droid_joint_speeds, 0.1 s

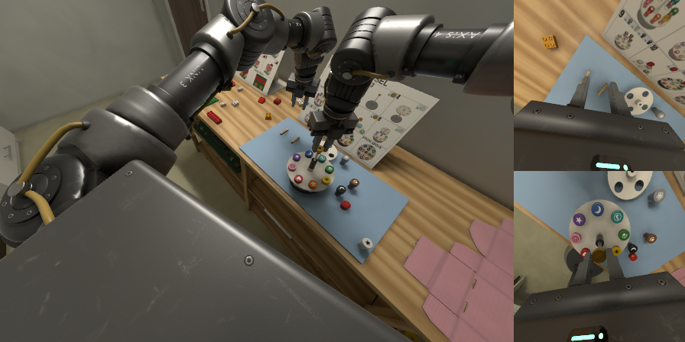R joints 112 -12 -111 74 -71 28 -40, 518 64 196, 0 0 -100, 61 -79 0, 25. L joints 103 7 -129 46 -63 26 -39, 733 228 159, 20 3 -98, 13 -99 0, 35. Torso joints 673. Camera 110 38 597, 47 30 -83, 54 -84 0

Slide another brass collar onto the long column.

[-0.03, 0.01, -0.01, 0.01, 0.02, -0.03, 0.00, 0.82, 0.00, -0.01, -0.01, -0.01, 0.00, 0.01, 0.00, 0.68, 0.000]
